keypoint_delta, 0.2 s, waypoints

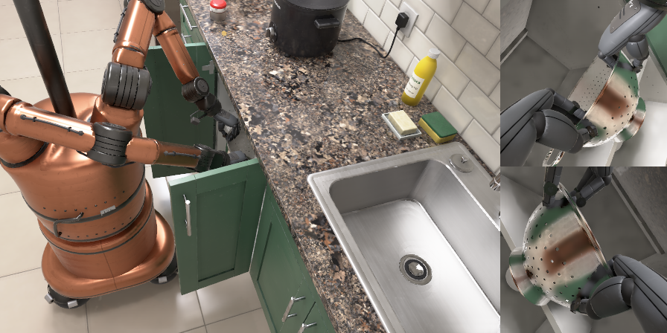R 61 1095 898, 27 96 11, 78 -28 56, 0, tips 4 26 105, 17 32 100, 4 38 102, -10 44 101. L 19 1059 1006, 10 99 -9, -98 12 16, 0, tips 13 -33 102, 17 -42 104, 4 -44 104, -10 -50 101. Camera 1735, 7 77 64, 100 -9 0

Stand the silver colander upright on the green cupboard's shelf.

R488518506502500484511498486t510531488i499488491m501487490r500497499 L495528503509499508507498502t504477489i499515492m500509496r500502499
